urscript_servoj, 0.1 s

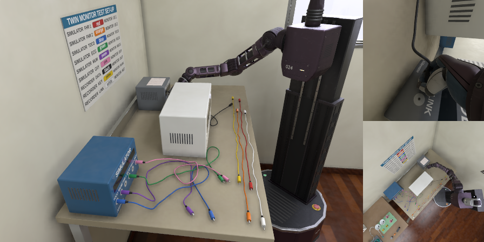R joints -7 49 27 67 88 -45 -117, 424 -594 40, 51 -54 -67, 70 71 -4, 0, tips 17 34 91, 16 41 91, 6 38 53, -9 36 47, -19 35 43. Torso joints 710. Base. Camera 1175 562 666, -51 -71 -49, -80 60 -4
servoj([-0.1292, 0.8560, 0.4770, 1.1711, 1.5353, -0.7887, -2.0371])
rq_move(255)
set_thumb([0.017, 0.034, 0.091])
set_index([0.016, 0.041, 0.091])
set_middle([0.006, 0.038, 0.053])
set_ring([-0.009, 0.036, 0.047])
set_little([-0.019, 0.035, 0.043])
set_torso([0.710])
set_base([0.000, 0.000, 0.0000])

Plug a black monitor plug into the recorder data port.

servoj([-0.1319, 0.8626, 0.4808, 1.1731, 1.5373, -0.7932, -2.0309])
set_thumb([0.015, 0.030, 0.090])
set_index([0.015, 0.049, 0.090])
set_middle([0.006, 0.036, 0.059])
set_ring([-0.009, 0.035, 0.052])
set_little([-0.018, 0.033, 0.047])
set_base([0.000, 0.000, -0.0002])
